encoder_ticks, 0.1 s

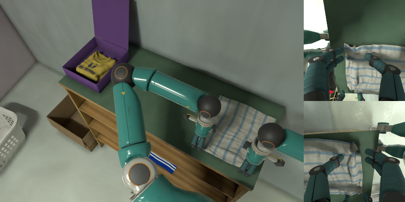R joints 131 51 -75 118 107 -89 -88, 388 -22 888, 0 1 -100, -100 -8 0, 52, tips 0 -35 146, 12 34 147, -12 34 147. L joints 134 80 -82 134 -69 84 87, 375 161 888, 0 -3 -100, 100 8 0, 52, tips 0 35 145, 12 -34 147, -12 -34 147. Torso joints 323. Base. Camera -26 42 1758, 41 37 -83, 61 -79 -6
3541,2625,1200,3393,3268,1035,1049,52,0,-35,146,12,34,147,-12,34,147,3570,2959,1120,3571,1264,3005,3037,52,0,35,145,12,-34,147,-12,-34,147,323,0,0,2048

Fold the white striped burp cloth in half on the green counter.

3542,2623,1200,3391,3268,1035,1050,62,0,-40,145,12,40,146,-12,39,146,3569,2959,1120,3572,1263,3005,3036,62,0,40,145,12,-39,147,-12,-39,147,323,0,0,2048
